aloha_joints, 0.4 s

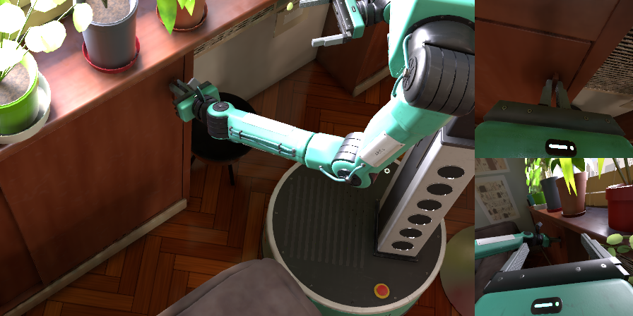R joints -51 27 -19 123 34 23 149, 276 -177 1011, 94 34 -7, 34 -94 0, 110. L joints 7 -5 -21 62 69 -22 100, 590 -64 816, 64 -65 -41, -71 -70 0, 10. Torso joints 872. Camera 400 1067 2548, 0 -48 -88, -99 -13 7
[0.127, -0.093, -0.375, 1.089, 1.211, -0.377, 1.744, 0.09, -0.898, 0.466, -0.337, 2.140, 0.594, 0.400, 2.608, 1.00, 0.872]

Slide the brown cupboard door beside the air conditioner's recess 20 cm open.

[0.182, -0.062, -0.349, 1.039, 1.296, -0.416, 1.687, 0.01, -0.896, 0.462, -0.337, 2.141, 0.594, 0.394, 2.605, 1.00, 0.872]
